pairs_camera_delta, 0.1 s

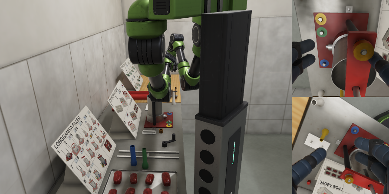R 189 -207 1749, 5 93 35, 47 29 -83, 39, tips 0 -29 145, 12 28 147, -12 28 147. L 77 -25 1548, 5 94 35, -98 -2 20, 74, tips 0 48 146, 12 -43 146, -12 -43 146. Base. Camera 1567, -5 -93 -36

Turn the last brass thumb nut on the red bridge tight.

R: position x=+1 y=+0 z=-2 rotation rx=+0.1 ry=+0.0 rz=+0.0 thumb thumb_x=+0 thumb_y=+0 thumb_z=+0 index index_x=+0 index_y=+0 index_z=+0 middle middle_x=+0 middle_y=+0 middle_z=+0 | L: position x=+24 y=-3 z=+1 rotation rx=+0.3 ry=+0.1 rz=+0.1 grip=-2 thumb thumb_x=+0 thumb_y=-3 thumb_z=-1 index index_x=+0 index_y=+0 index_z=+1 middle middle_x=+0 middle_y=+0 middle_z=+0 | base forward=+0 left=+0 turn_left=+0.0
